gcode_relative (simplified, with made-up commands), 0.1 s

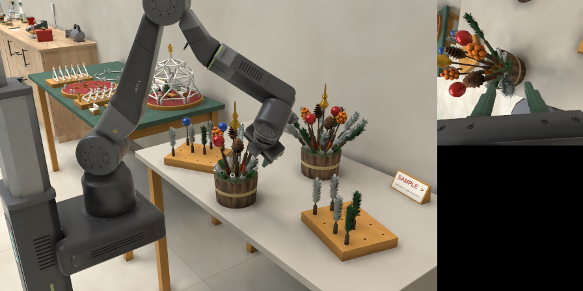R 446 -202 227, 32 60 -74, 21 -80 -56, 48. Base. Camera -312 -1103 756, 52 76 -39, 82 -57 -3

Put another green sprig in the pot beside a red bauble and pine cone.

G91 G1 X5.2 Y-21.5 Z4.2 A-2.5 B0.2 C1.0 S38.8
